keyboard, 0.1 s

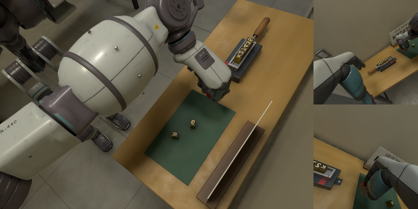R 60 519 299, 2 100 -1, 66 -2 -75, 4, tips 21 39 153, 24 74 155, 9 54 84. L 119 328 640, 0 100 0, -77 0 63, 119, tips 21 14 152, 30 -128 154, 6 -130 154. Camera 582, -16 87 46, 98 18 0

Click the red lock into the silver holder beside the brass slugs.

R> d14 r8 w18 q1 x4 middle 0 0 -1
